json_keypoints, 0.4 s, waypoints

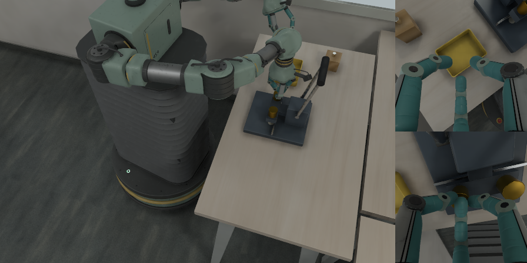R 517 113 107, 4 -1 -100, -54 -84 -2, 8, tips 0 -14 143, 8 15 144, 5 -3 133. L 429 341 166, 56 -28 -78, -1 -94 34, 30, tips 0 23 146, 20 -12 146, -20 -12 146. Base. Camera 747 -793 1163, -32 48 -82, 87 49 -5
{"right": {"points": [511.8, 113.4, 226.9, 524.7, 124.4, 107.3, 509.6, 100.7, 106.8], "thumb": [0.0, -13.8, 142.8], "index": [7.9, 14.8, 143.7], "middle": [4.8, -2.8, 132.6]}, "left": {"points": [361.6, 375.3, 259.7, 428.5, 318.0, 174.5, 428.8, 364.9, 157.7], "thumb": [0.0, 23.0, 146.5], "index": [19.9, -11.6, 146.4], "middle": [-19.5, -11.6, 146.4]}, "base": [0.0, 0.0, 0.000]}

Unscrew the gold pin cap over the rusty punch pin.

{"right": {"points": [510.2, 112.4, 220.5, 507.5, 124.2, 100.7, 516.8, 106.5, 100.4], "thumb": [0.0, 0.9, 134.7], "index": [-11.5, -6.6, 126.5], "middle": [4.8, -2.8, 132.7]}, "left": {"points": [361.7, 375.8, 259.5, 428.6, 318.3, 174.4, 428.9, 365.5, 157.5], "thumb": [0.0, 23.2, 146.8], "index": [20.1, -11.6, 146.1], "middle": [-19.5, -11.8, 146.1]}, "base": [0.0, 0.1, 0.000]}
